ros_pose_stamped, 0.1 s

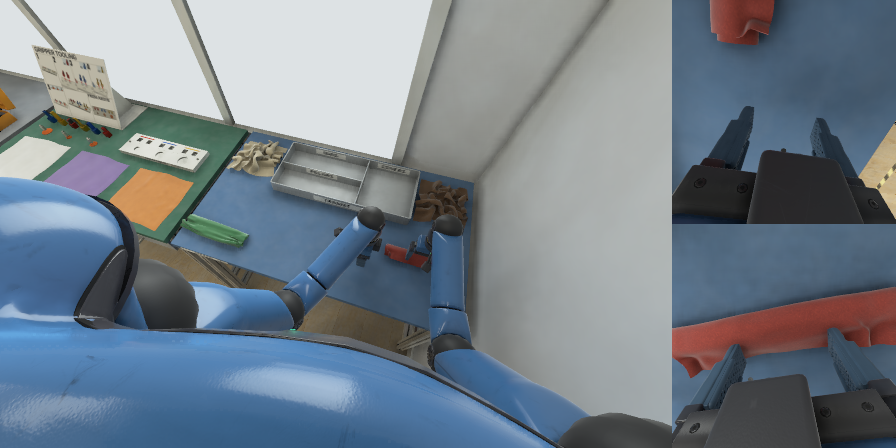R 510 -168 37, 1 0 -100, -2 -100 0, 94. L 466 34 51, 0 0 -100, -100 2 0, 66. Base. Camera 94 20 856, 49 15 -86, 29 -96 0
right_pose: {position: {x: 0.5104, y: -0.1682, z: 0.0375}, orientation: {x: -1.000, y: 0.010, z: -0.003, w: 0.001}}
right_gripper: {position: 0.0940}
left_pose: {position: {x: 0.4656, y: 0.0344, z: 0.0512}, orientation: {x: 0.700, y: -0.714, z: 0.000, w: 0.000}}
left_gripper: {position: 0.0656}
base: {forward: 0.0000, left: 0.0000, turn_left: 0.000}

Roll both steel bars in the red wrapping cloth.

right_pose: {position: {x: 0.5106, y: -0.1682, z: 0.0341}, orientation: {x: -1.000, y: 0.010, z: -0.002, w: 0.001}}
left_pose: {position: {x: 0.4659, y: 0.0344, z: 0.0509}, orientation: {x: 0.700, y: -0.714, z: 0.000, w: 0.000}}
